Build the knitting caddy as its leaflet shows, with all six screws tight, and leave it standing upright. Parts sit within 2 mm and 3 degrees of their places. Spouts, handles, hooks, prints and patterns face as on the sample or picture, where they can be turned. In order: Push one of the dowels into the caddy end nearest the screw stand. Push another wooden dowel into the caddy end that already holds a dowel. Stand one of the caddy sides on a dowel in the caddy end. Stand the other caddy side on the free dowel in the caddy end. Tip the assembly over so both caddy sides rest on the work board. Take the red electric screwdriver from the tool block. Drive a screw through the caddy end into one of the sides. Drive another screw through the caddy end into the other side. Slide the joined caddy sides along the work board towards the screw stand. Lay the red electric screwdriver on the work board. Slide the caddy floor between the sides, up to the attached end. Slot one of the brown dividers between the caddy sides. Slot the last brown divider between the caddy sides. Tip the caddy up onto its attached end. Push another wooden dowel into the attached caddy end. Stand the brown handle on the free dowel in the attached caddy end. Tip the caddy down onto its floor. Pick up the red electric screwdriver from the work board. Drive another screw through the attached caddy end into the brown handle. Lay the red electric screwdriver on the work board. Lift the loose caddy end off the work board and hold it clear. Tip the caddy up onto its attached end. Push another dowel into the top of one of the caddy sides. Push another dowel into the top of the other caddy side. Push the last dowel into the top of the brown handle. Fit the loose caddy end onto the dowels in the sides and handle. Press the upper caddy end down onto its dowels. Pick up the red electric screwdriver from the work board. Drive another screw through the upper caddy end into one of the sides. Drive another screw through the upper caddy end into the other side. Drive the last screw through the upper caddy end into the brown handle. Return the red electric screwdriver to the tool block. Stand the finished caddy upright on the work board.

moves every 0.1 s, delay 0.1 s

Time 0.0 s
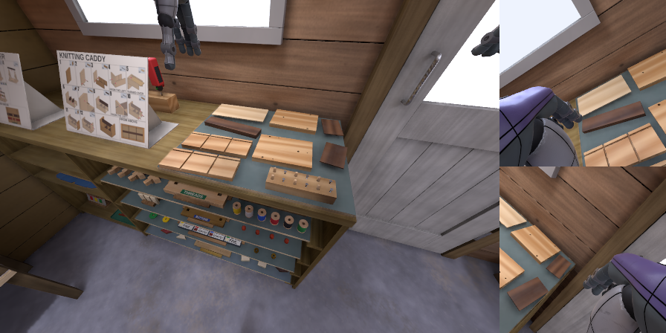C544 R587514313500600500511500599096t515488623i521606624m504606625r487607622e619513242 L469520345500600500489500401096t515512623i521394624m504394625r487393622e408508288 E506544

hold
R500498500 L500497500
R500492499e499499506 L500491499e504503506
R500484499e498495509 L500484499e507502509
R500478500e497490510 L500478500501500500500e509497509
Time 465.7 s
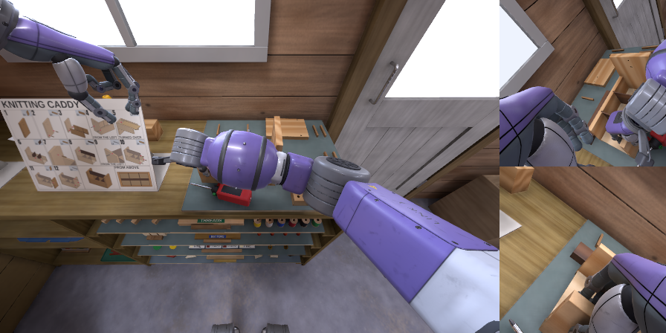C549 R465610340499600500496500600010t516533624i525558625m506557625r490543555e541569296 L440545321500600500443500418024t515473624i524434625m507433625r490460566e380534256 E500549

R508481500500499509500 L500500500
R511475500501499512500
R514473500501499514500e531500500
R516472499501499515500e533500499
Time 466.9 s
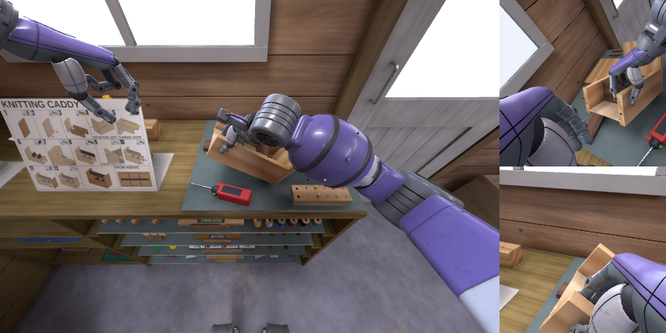C549 R484581339443582503497495600010t516533624i525558625m507557625r490543555e580573286 L440545321500600500443500418024t515473624i524434625m507433625r490460566e380534256 E500549

R526483499501500515500e533501479
R528485499501499515500
R528487499501499515500
R529488498501500515500
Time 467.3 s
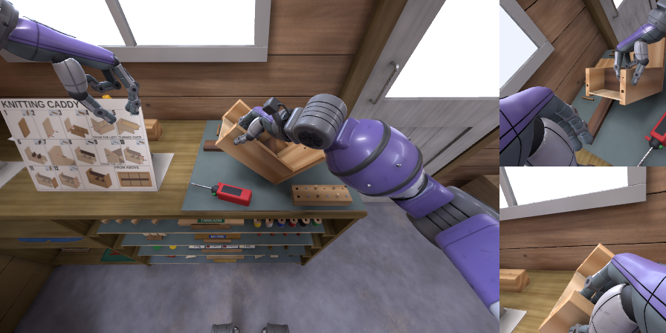C549 R495573339426567504499493600010t516533624i525558625m507557625r490543555e594573276 L440545321500600500443500418024t515473624i524434625m507433625r490460566e380534256 E500549

R529490498501500515500
R530492499501499515500
R530494498501499515500
R531496498501500515500
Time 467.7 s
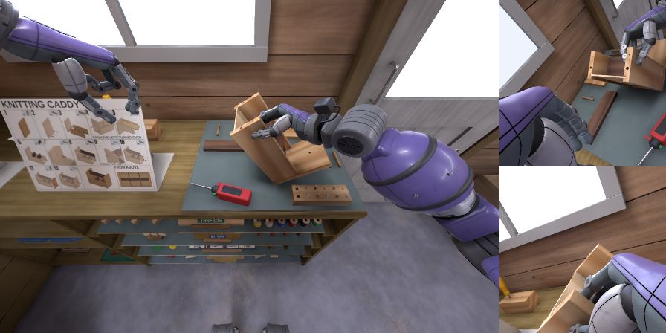C549 R508568338413549504500492600010t516533624i525558625m507557625r490543555e605572264 L440545321500600500443500418024t515473624i524434625m507433625r490460566e380534256 E500549

R531497498501500515500
R529499498501499515500
R528501498501500514500m498484492
R529502500501501514500e507505477
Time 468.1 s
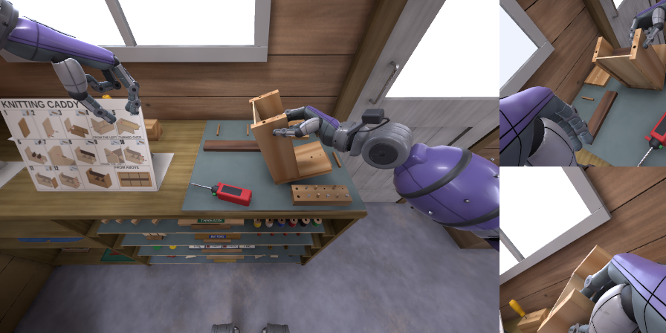C549 R520567337404529504502492600009t516534623i526559626m507558626r490543555e614566253 L440545321500600500443500418024t515473624i524434625m507433625r490460566e380534256 E500549

R529504499501500514500e493528474
R528506498501500514500t499533484i495482493m502485492e484539474
R524506498501499513500e481537479
R518506498501499510500e482529485
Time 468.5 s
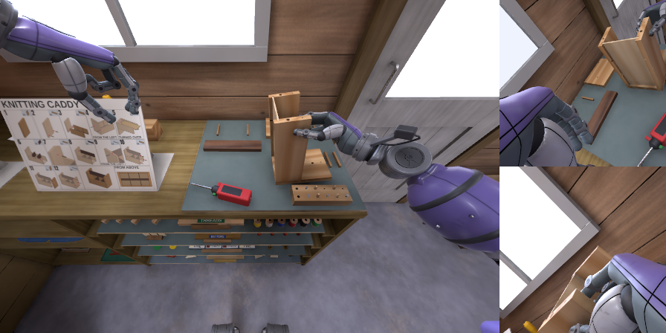C549 R533567337401509506505491600009t515534623i524560626m504558626r490543555e610579243 L440545321500600500443500418024t515473624i524434625m507433625r490460566e380534256 E500549

R511504498501499507500i497480491m500484491
R505502498501499504500
hold
Rt498533484i496482492m499484492
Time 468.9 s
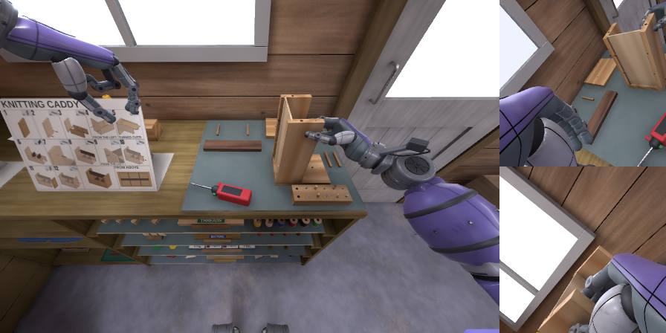C549 R538568337400500505505491599009t516534623i525559626m506558626r490543555e606584240 L440545321500600500443500418024t515473624i524434625m507433625r490460566e380534256 E500549

hold
hold
hold
Rt498525489i497486494m500488494
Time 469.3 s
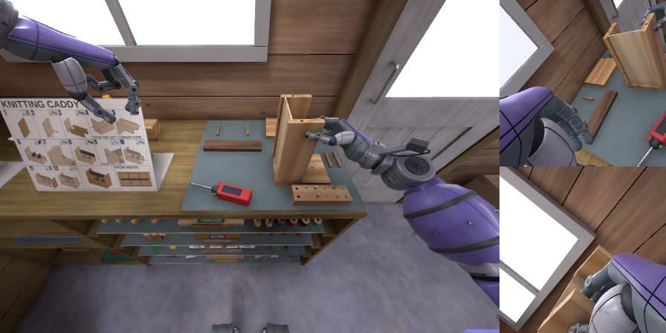C549 R538568337400500505505491599009t516534623i525559626m506558626r490543555e606584240 L440545321500600500443500418024t515473624i524434625m507433625r490460566e380534256 E500549

Rt499509497i499495498m500496498
Rt500499500i500501500m500501500
Rt500499500i500501500
Rt499498500i500501500m500501500
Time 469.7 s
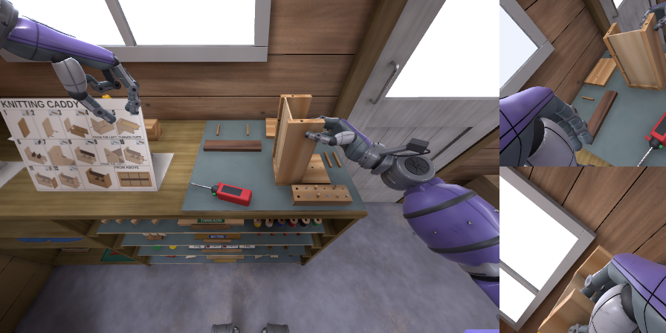C549 R538568337400500505505491599013t516532624i525561626m506560626r490543555e606584240 L440545321500600500443500418024t515473624i524434625m507433625r490460566e380534256 E500549

Rt499498500i500502500m500502500
Rt499495500i500505500m500507500r500499502
Rt499489500i499511499m500512499r500499505
R501500500i499510499m500512499r500499505
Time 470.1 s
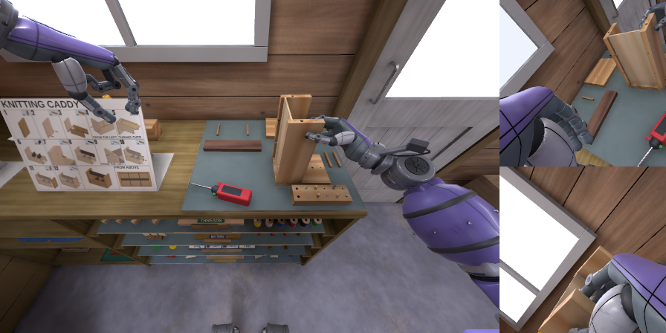C549 R538568336400500504504491599020t515529624i525565626m506564626r490543556e606584240 L440545321500600500443500418024t515473624i524434625m507433625r490460566e380534256 E500549

Ri499507500r500499505
Rm500503500r500499505
Rr500499504
Rt500500501r500499504
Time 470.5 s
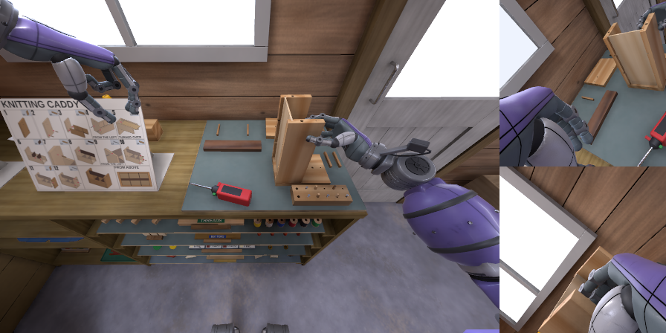C549 R538568336400500504504490599038t515520624i524574626m506574625r490541563e606584240 L440545321500600500443500418024t515473624i524434625m507433625r490460566e380534256 E500549

Rr500499502
hold
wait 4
R503500500
R508500500
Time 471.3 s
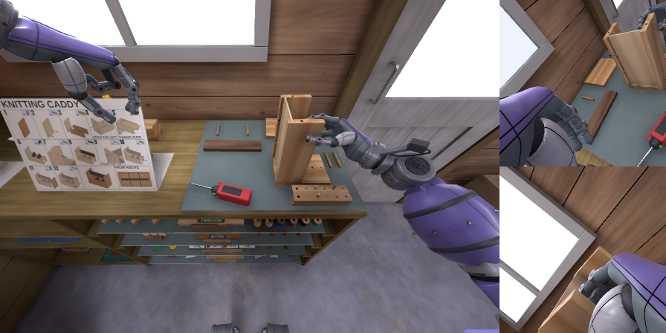C549 R538568336400500504504490599038t515520625i524574626m506574625r490540566e606584240 L440545321500600500443500418024t515473624i524434625m507433625r490460566e380534256 E500549

R516500499
R523500498
R527500498
R528499498500500498500
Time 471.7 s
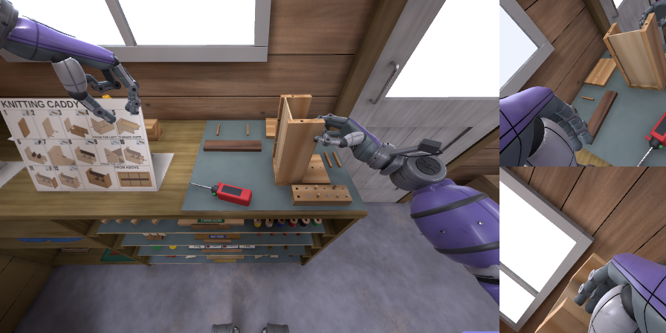C549 R546568336400500505505491599038t515520625i524574626m506574625r490540566e607584238 L440545321500600500443500418024t515473624i524434625m507433625r490460566e380534256 E500549

R523496497501498494500
R516493497503497490500
R509491496504496486500
R505489495504495483500e519472505
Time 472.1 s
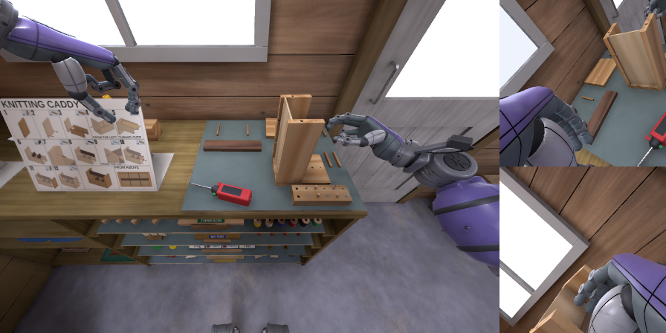C549 R554566335401511502501488599038t515521625i524574626m506574625r490540566e612578238 L440545321500600500443500418024t515473624i524434625m507433625r490460566e380534256 E500549

R503488495503495483500e518470505
R502488495504495483500e515472505
R501489495504495483500
R502489495504495483500
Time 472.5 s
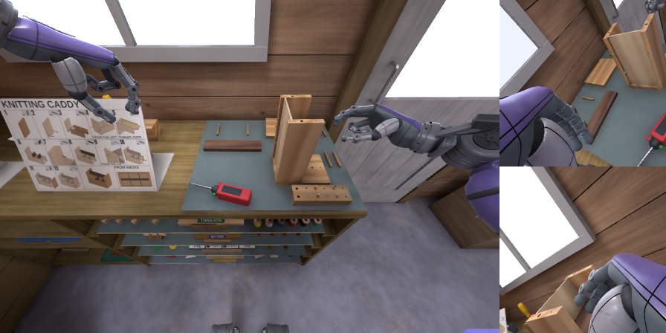C549 R556562332407536496489483598038t515521625i524574626m506574625r490540566e619565240 L440545321500600500443500418024t515473624i524434625m507433625r490460566e380534256 E500549

R502489495504495483500
R502489495504495483500
R501489495504495483500
R501489495504495483500
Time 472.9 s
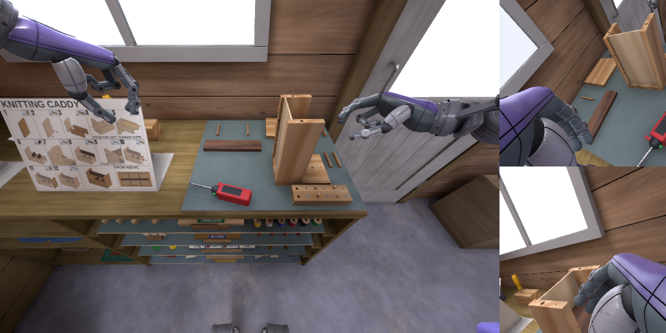C549 R557559330419558492477481596038t515521625i524574626m506574625r490540566e622556242 L440545321500600500443500418024t515473624i524434625m507433625r490460566e380534256 E500549

R501489494504495483500
R502489494504495483500
R502489494504495483500
R501490494504495483500
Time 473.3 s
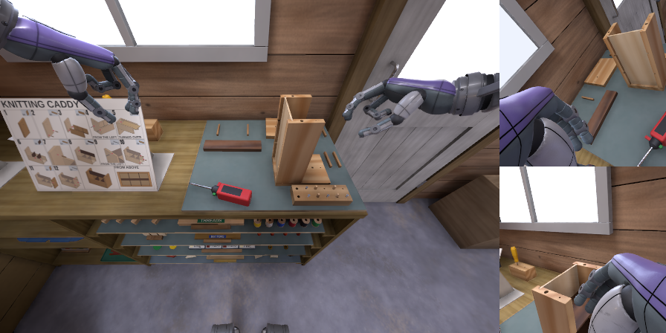C549 R559555327437577491466483592038t515521625i524574626m506574625r490540566e623550246 L440545321500600500443500418024t515473624i524434625m507433625r490460566e380534256 E500549

R501490495504495482500
R501490495504495482500
R500490494504495483500
R500490494504495483500
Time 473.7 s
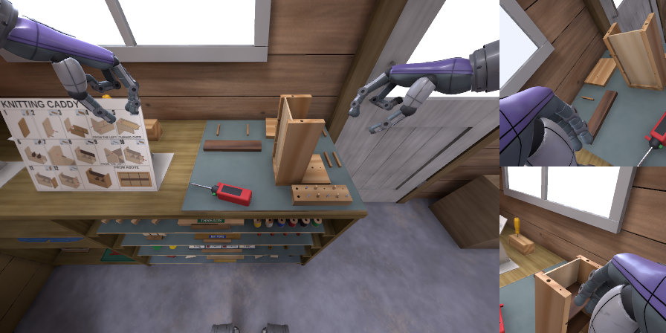C549 R560551325460591493455488589038t515521625i524574626m506574625r490540566e622547252 L440545321500600500443500418024t515473624i524434625m507433625r490460566e380534256 E500549

R500490494504495483500
R500491494504495483500
R501491494504495484500
R501492495504496485500
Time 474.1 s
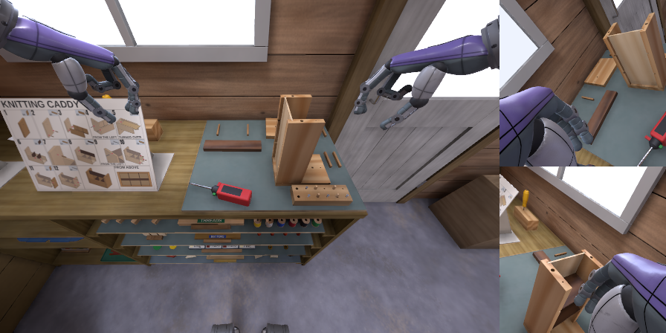C549 R561547323485599497446495584038t515521625i524574626m506574625r490540566e620544258 L440545321500600500443500418024t515473624i524434625m507433625r490460566e380534256 E500549

R500494496503497489500
R500496497502498493500
R500498499500499496500
hold
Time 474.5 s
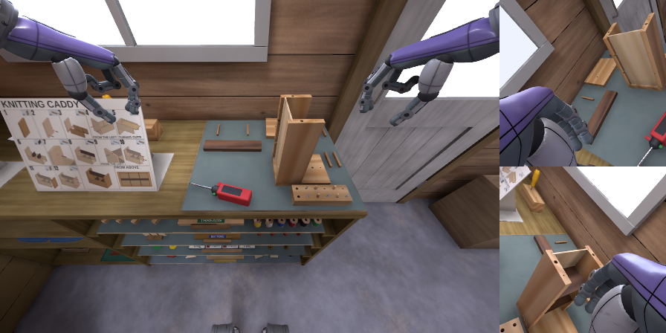C549 R562545321500600500443500582038t515521625i524574626m506574625r490540566e618543262 L440545321500600500443500418024t515473624i524434625m507433625r490460566e380534256 E500549

R500500500
hold
hold
Rt500496501i499504501m500495498
Rt500487502i497515502m499483487
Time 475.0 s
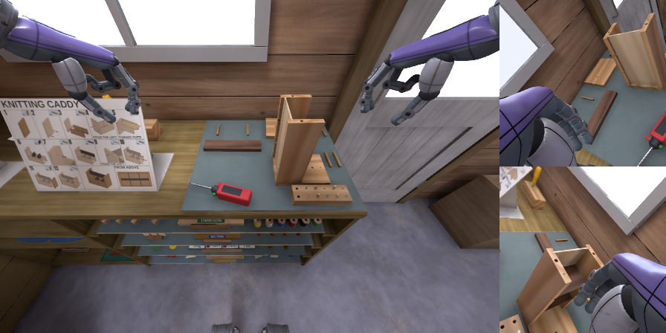C549 R562545321500600500443500582039t515520625i524574626m506573625r490540566e618543262 L440545321500600500443500418024t515473624i524434625m507433625r490460566e380534256 E500549

Rt500476500i494523500m499471467
Rt500473498i493524498m500476458
Rt501479496i494518496m501488464
hold
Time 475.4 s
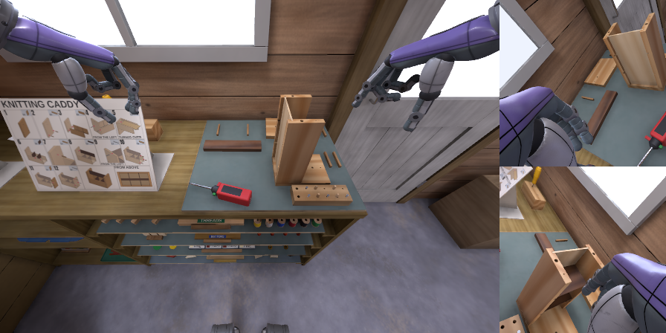C549 R562545321500600500443500582067t515491624i517602625m505544582r490540566e618543262 L440545321500600500443500418024t515473624i524434625m507433625r490460566e380534256 E500549

Rt500496499m501500492
hold
hold
hold
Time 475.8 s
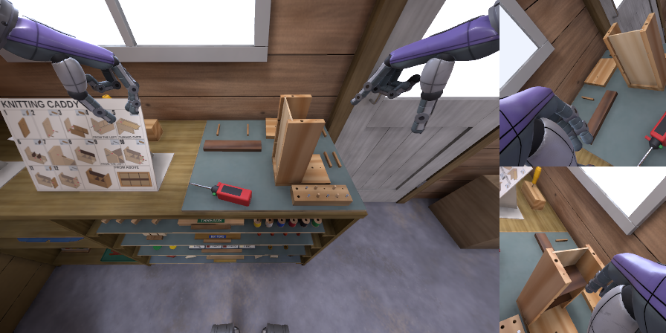C549 R562545321500600500443500582070t515487623i515602625m506544574r490540566e618543262 L440545321500600500443500418024t515473624i524434625m507433625r490460566e380534256 E500549

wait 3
R499508501t500509502i499496501
R497518502t500515502i499490501
R496531503500501500500t500516501i500489500
R494543504500502500500t500511500
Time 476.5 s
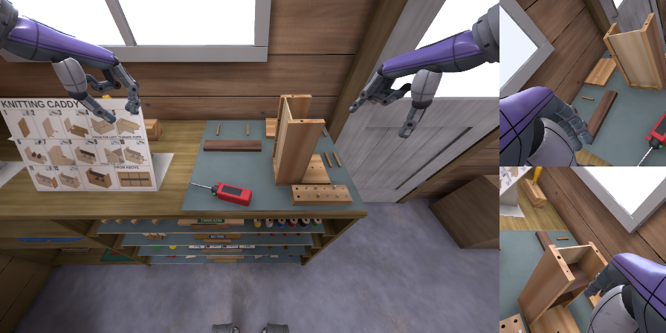C549 R561552322500600500443500582052t515501625i515592627m506544574r490540566e619545259 L440545321500600500443500418024t515473624i524434625m507433625r490460566e380534256 E500549

R493551504500502500500t500509500
R493553505501502500500t500511500i500496499
R492554506501502500500t500512500i500490500
R492553505500502500500t500510500i500488500
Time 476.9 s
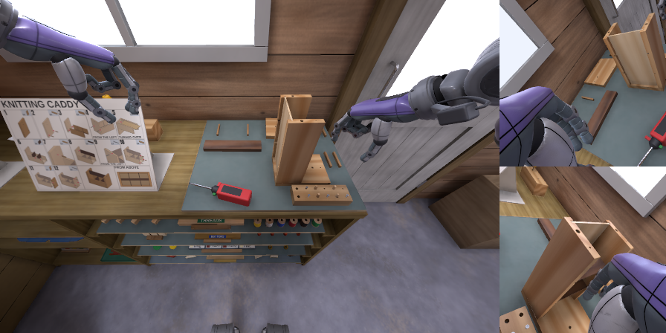C549 R558575324500600500446500584036t515513625i515585625m506544574r490540566e620551254 L440545321500600500443500418024t515473624i524434625m507433625r490460566e380534256 E500549

R492554505500502500500t500509500i500488500e498515494
R493554505500502500500t500508500i500488500
R494552504501502500500t500508500i500488500
R495546503501502500500t500503500i500495500
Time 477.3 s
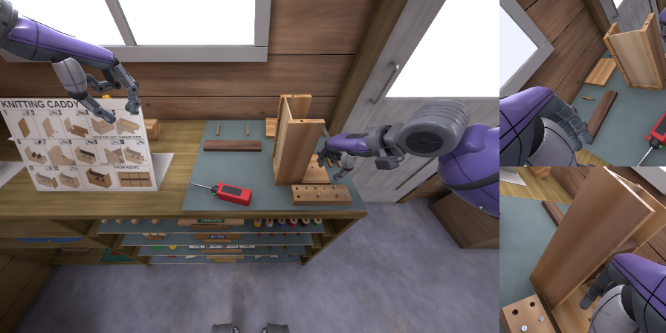C549 R555598326500600500448500586018t515523625i515570626m506543574r490540566e618559252 L440545321500600500443500418024t515473624i524434625m507433625r490460566e380534256 E500549

R497536502t501510498i501490498m500500499r500500499
R499523501t500502500i500497500m499500500r500500501
R500511500t500503499i500497499r500500501
R500504500t501514496i502486496m500500498r500500498
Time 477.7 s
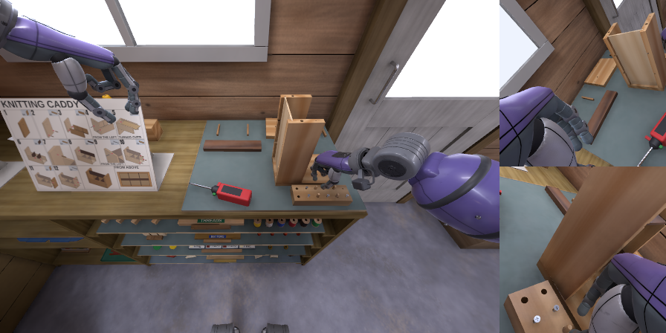C549 R554609327500600500449500586010t515529624i516564625m506543574r490540566e617563251 L440545321500600500443500418024t515473624i524434625m507433625r490460566e380534256 E500549

Rt500501500i499500500m500500501r500500499
Rt500505499i500496499m501500500
Rt501511497i501491497m500500498r500500498
Rt499496501i499504501m500500501r500500501
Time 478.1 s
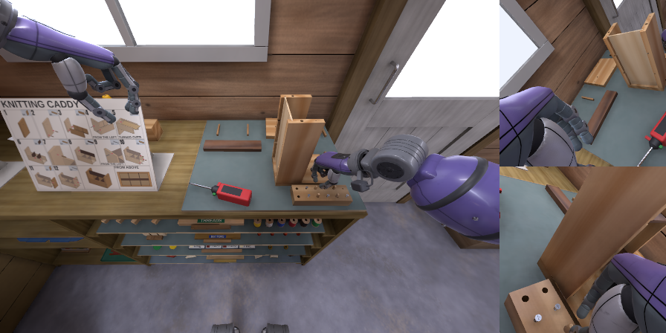C549 R554609327500600500449500586000t516537622i516556623m507543573r490540565e617564250 L440545321500600500443500418024t515473624i524434625m507433625r490460566e380534256 E500549

hold
Rt499490503m500500502
hold
hold
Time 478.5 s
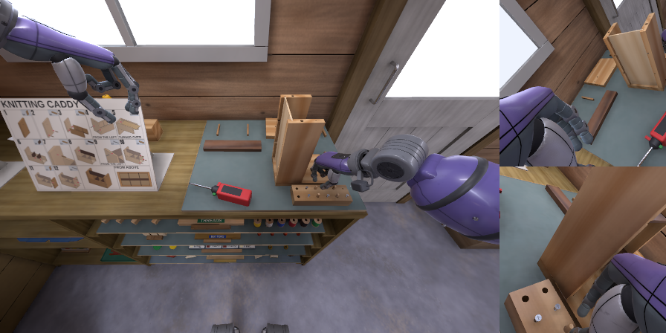C549 R554609327500600500449500586008t515530625i515563625m506544574r490540566e617564250 L440545321500600500443500418024t515473624i524434625m507433625r490460566e380534256 E500549

hold
R500502500
R500505500
R500509500
R500511500
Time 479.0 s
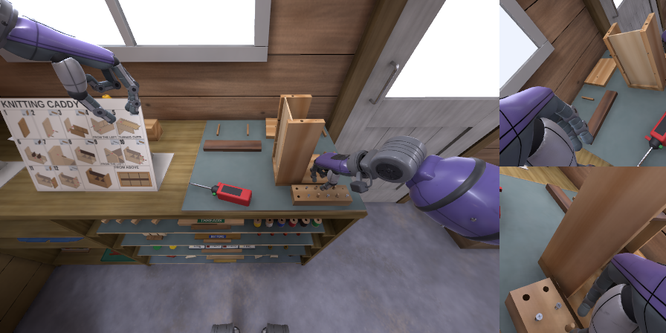C549 R554611327500600500449500586008t515530625i515563625m506544574r490540566e616564250 L440545321500600500443500418024t515473624i524434625m507433625r490460566e380534256 E500549

R500509500
R500507499
R500504499
hold
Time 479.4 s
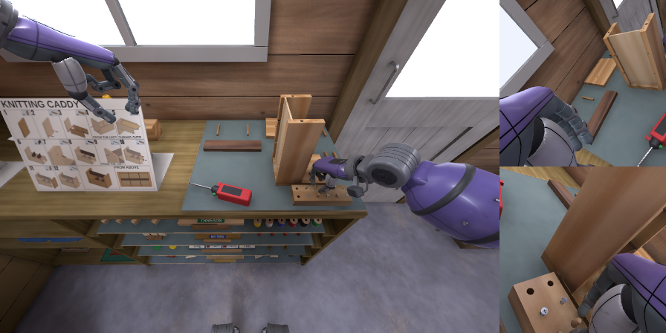C549 R554614326500600500449500586008t515530625i515563625m506544574r490540566e616565250 L440545321500600500443500418024t515473624i524434625m507433625r490460566e380534256 E500549

hold
Rt500504500i500499501
Rt500506500i500497501
Rt500506499i500496500
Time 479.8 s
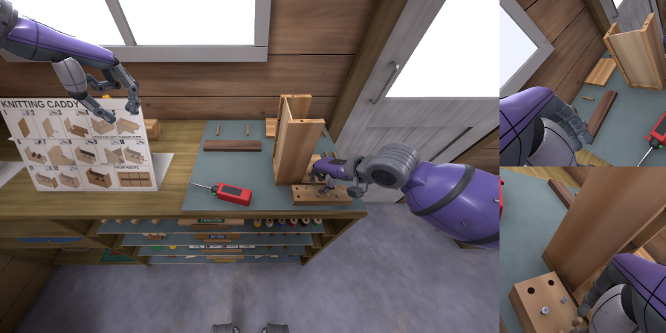C549 R554614326500600500449500586005t515533625i515563626m506543574r490540566e616565250 L440545321500600500443500418024t515473624i524434625m507433625r490460566e380534256 E500549

Rt500506500i501493500
Rt500505500i501493500
Ri501494500
Rt500501499i500496499
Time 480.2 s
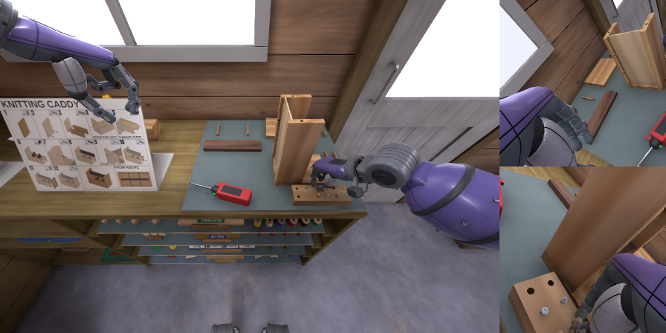C549 R554614327500600500449500586000t515537625i516557627m506543574r490540566e616565250 L440545321500600500443500418024t515473624i524434625m507433625r490460566e380534256 E500549

Rt501505498i501494497m500500498r500500498
Rm500500497r500500497
Rt501508498i501493498m500500497
Rm500500497r500500497
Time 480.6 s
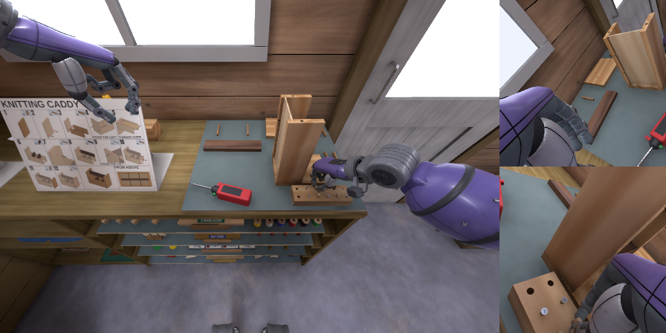C549 R554614326500600500449500586000t515537624i516556625m506544572r490540563e616565250 L440545321500600500443500418024t515473624i524434625m507433625r490460566e380534256 E500549

Rt500507499m500500497r500500497
Rt500506498m500500497
Rt500505498i501494498r500501498
hold
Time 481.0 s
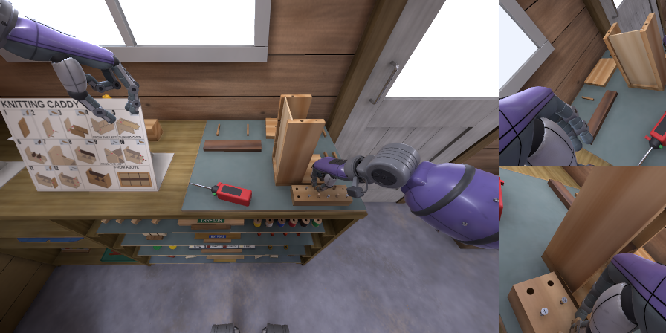C549 R554614326500600500449500586000t515538625i516556626m506544568r490541560e616565250 L440545321500600500443500418024t515473624i524434625m507433625r490460566e380534256 E500549

Rr500501500
Rt501506499
hold
hold
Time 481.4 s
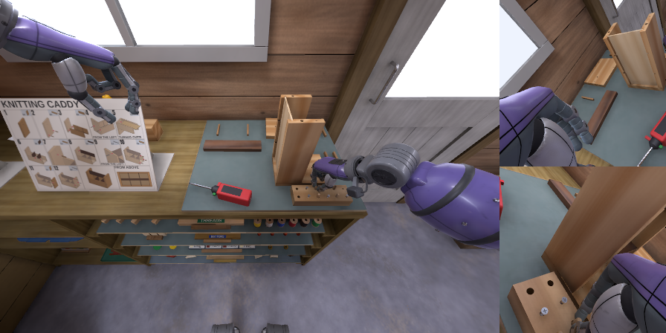C549 R554614326500600500449500586000t515537625i516556626m506544568r490542560e616565250 L440545321500600500443500418024t515473624i524434625m507433625r490460566e380534256 E500549

hold
hold
hold
hold
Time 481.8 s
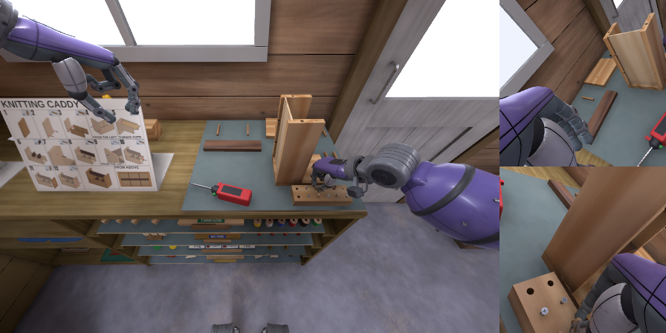C549 R554614326500600500449500586000t515538625i516556626m506544568r490542560e616565250 L440545321500600500443500418024t515473624i524434625m507433625r490460566e380534256 E500549

R500497500
R500494501
R501490505
R502487510
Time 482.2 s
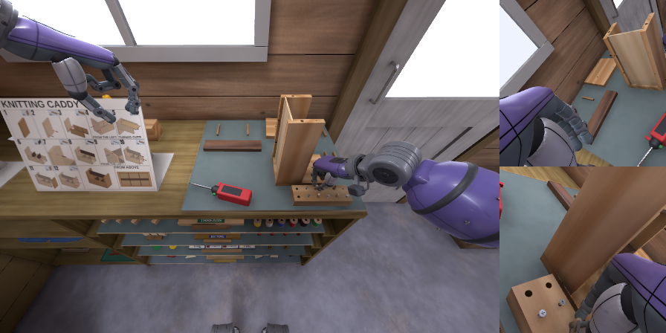C549 R554612327500600500449500586000t515537625i516556626m506544568r490542560e616565250 L440545321500600500443500418024t515473624i524434625m507433625r490460566e380534256 E500549

R504488522
R506490534
R508494543
R509497545
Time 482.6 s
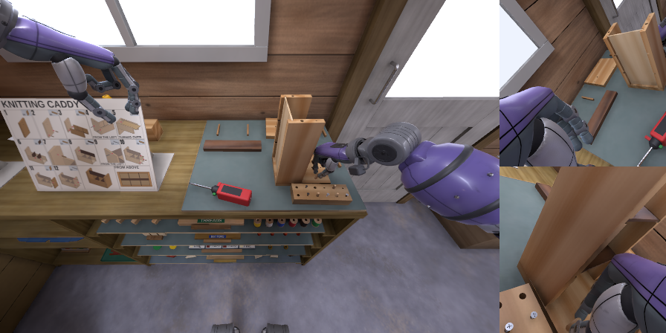C549 R557607340500600500449500586000t515538625i516556626m506544568r490542560e612567259 L440545321500600500443500418024t515473624i524434625m507433625r490460566e380534256 E500549

R507503537
R505508526
R503511513
R501509505t501507498
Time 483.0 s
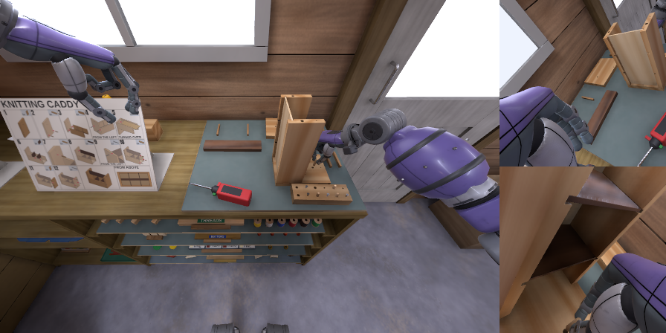C549 R559610352500600500449500586000t515538625i516556626m506544568r490542560e606569266 L440545321500600500443500418024t515473624i524434625m507433625r490460566e380534256 E500549

R500506500t501506498
hold
hold
hold
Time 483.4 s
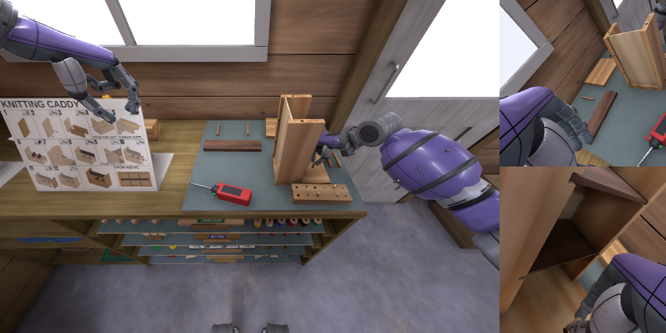C549 R559612352500600500449500586000t515538625i516556626m506544568r490542560e605569266 L440545321500600500443500418024t515473624i524434625m507433625r490460566e380534256 E500549

R500502500
R501504500
R501506500
R500506500
R499505500
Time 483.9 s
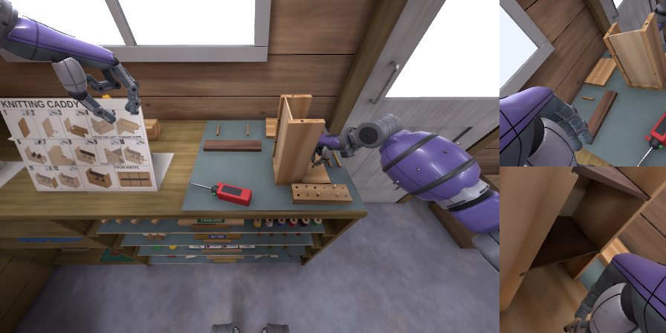C549 R559613352500600500449500586000t515538625i516556626m506544568r490542560e605570266 L440545321500600500443500418024t515473624i524434625m507433625r490460566e380534256 E500549

R500503500
hold
hold
hold
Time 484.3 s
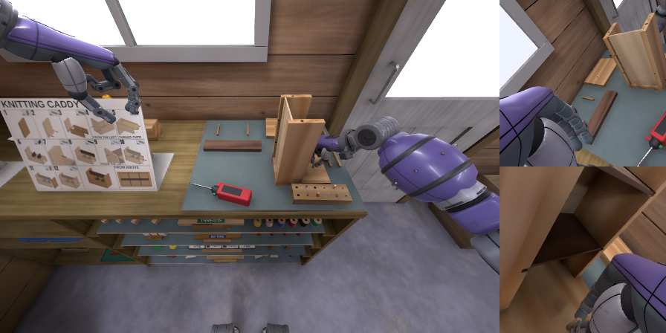C549 R559614352500600500449500586000t515538625i516556626m506544568r490542560e605570266 L440545321500600500443500418024t515473624i524434625m507433625r490460566e380534256 E500549

Rt501503499i501497499
R500501500t500499500i500499500
Ri500501500
Rt500498500i500502500
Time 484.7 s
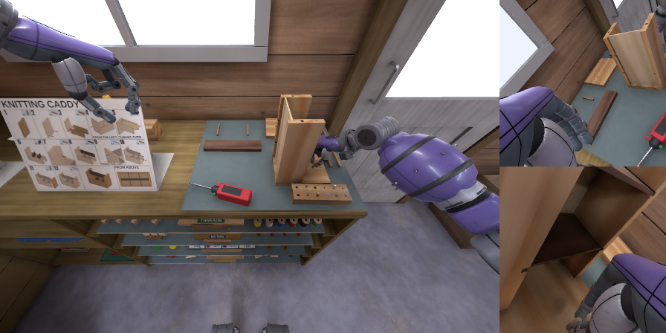C549 R559614352500600500449500586000t515537625i516557626m506544568r490542560e605570266 L440545321500600500443500418024t515473624i524434625m507433625r490460566e380534256 E500549

Rt500498500i500502500
Rt500497500i499503500
Rt500495500i499505500m500500502r500499502
Rt500496500m500499503r500499504
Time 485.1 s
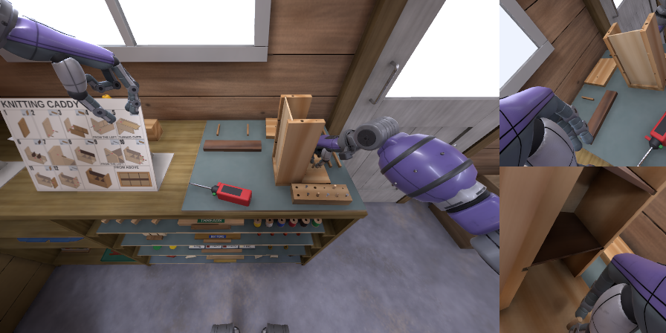C549 R559615352500600500449500586002t515534625i516559626m506544568r490542560e605571266 L440545321500600500443500418024t515473624i524434625m507433625r490460566e380534256 E500549

Rt500498500m500500505r500499504
Rm500500503r500500503
Rm500500502r500500502
Rm500500502
